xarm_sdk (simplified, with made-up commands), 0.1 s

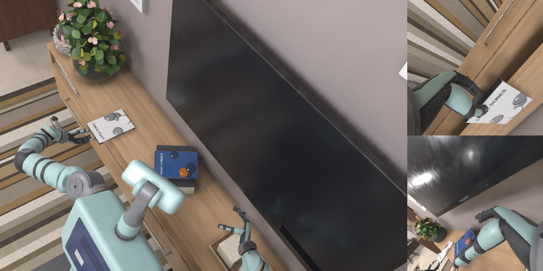R 504 -91 862, -29 95 -9, 95 28 -13, 81, tips 13 -10 103, 18 89 104, 3 90 105. L 314 690 576, 99 -13 -4, 4 1 100, 32, tips 12 -17 104, 17 -62 105, 4 -62 105. Camera -53 -442 2176, 42 42 -80, 81 -58 12
right.set_servo_cartesian([504.2, -90.6, 861.6, -124.4, -80.8, 50.8])
right.set_gripper_position(850)
right.move_thumb(12.6, -10.3, 103.3)
right.move_index(17.8, 89.0, 104.3)
right.move_middle(3.4, 89.6, 105.3)
left.set_servo_cartesian([313.7, 689.5, 576.4, 92.4, 0.7, 82.7])
left.set_gripper_position(339)
left.move_thumb(12.5, -16.8, 104.2)
left.move_index(17.4, -61.6, 105.1)
left.move_middle(3.7, -61.6, 105.4)

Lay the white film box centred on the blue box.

right.set_servo_cartesian([504.1, -90.8, 861.3, -124.2, -80.9, 50.6])
left.set_servo_cartesian([313.9, 688.8, 568.1, 90.2, 0.6, 82.2])
left.set_gripper_position(343)
left.move_thumb(12.5, -16.4, 104.2)
left.move_middle(3.9, -61.8, 105.2)
